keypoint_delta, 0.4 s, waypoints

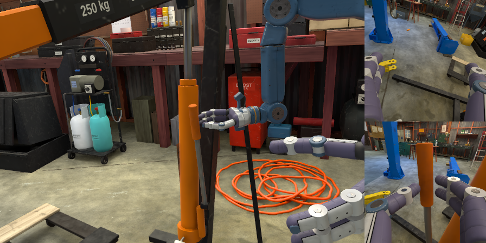R 53 284 894, -98 3 -17, -17 -11 98, 23, tips 0 -16 143, 12 23 148, -12 23 147. L 114 174 302, -95 24 19, 15 -17 97, 126, tips 0 75 145, 12 -74 147, -12 -74 147. Camera 1241, -2 29 96, 100 7 0

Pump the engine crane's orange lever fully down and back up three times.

R543499505516509414486491584t500448502i500542500m500545500 L500500500500500500500500500
